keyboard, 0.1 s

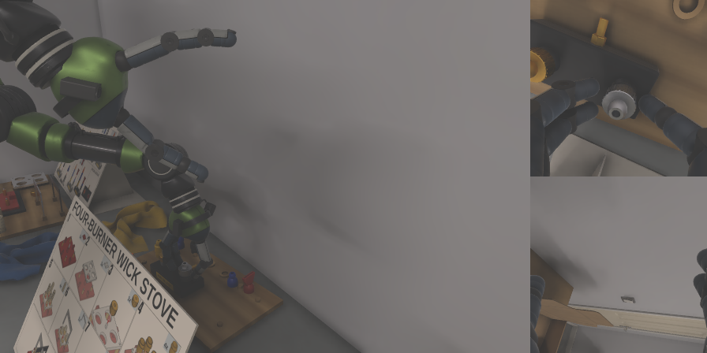R -62 91 422, 97 24 10, 24 -97 3, 126, tips 0 -75 146, 12 74 147, -12 74 147. L -171 498 716, -16 99 5, 84 17 -52, 34, tips 0 26 145, 12 -25 146, -12 -25 146. Base. Camera 562, 0 37 93, 100 0 0

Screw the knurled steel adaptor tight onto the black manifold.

L> d1 x1
